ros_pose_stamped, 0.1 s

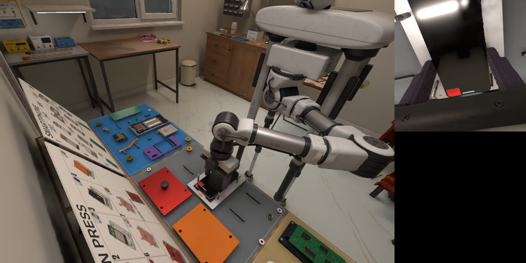R 627 29 42, -1 1 -100, 0 100 1, 69. Base. Camera 975 260 556, -57 -55 -61, -73 68 7
pose: {position: {x: 0.6267, y: 0.0289, z: 0.0415}, orientation: {x: -0.001, y: -1.000, z: -0.003, w: 0.003}}
gripper: {position: 0.0691}
base: {forward: 0.0000, left: 0.0000, turn_left: 0.000}

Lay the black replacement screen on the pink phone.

pose: {position: {x: 0.6276, y: 0.0284, z: 0.0395}, orientation: {x: -0.001, y: -1.000, z: 0.000, w: 0.005}}
gripper: {position: 0.0656}
base: {forward: 0.0001, left: -0.0002, turn_left: 0.000}
